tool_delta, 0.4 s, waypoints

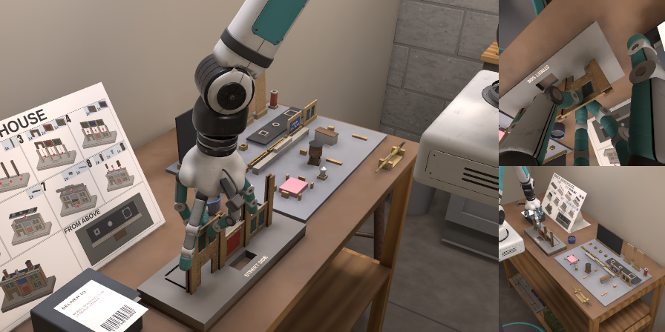R -46 552 775, -10 99 6, -83 -11 54, 9, tips 0 -11 145, 91 -29 145, 8 11 147, -8 11 147, -90 -29 145. Base. Camera 690, 2 49 87, 100 -4 0

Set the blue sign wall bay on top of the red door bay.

R463507462500500500515t500491500i520493485m503506499r497506500l481494488 B500500500
